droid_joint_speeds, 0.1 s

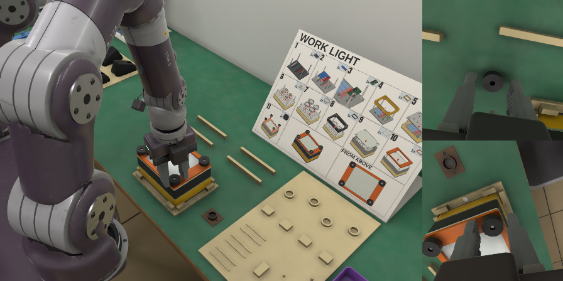R joints -28 12 36 115 0 16 129, 316 -55 904, 1 0 -100, -98 20 -1, 34. L joints -5 38 28 94 -1 20 7, 445 156 832, 1 1 -100, 1 -100 -1, 38. Torso joints 719. Base. Camera -6 -555 1543, 48 56 -67, 76 -65 0

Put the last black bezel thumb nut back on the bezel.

[0.38, -0.12, -0.09, 0.05, 0.09, 0.17, -2.47, 0.64, 0.00, 0.13, 0.03, -0.09, -0.01, -0.07, 0.01, 0.59, -0.001, 0.000, 0.000, 0.00]
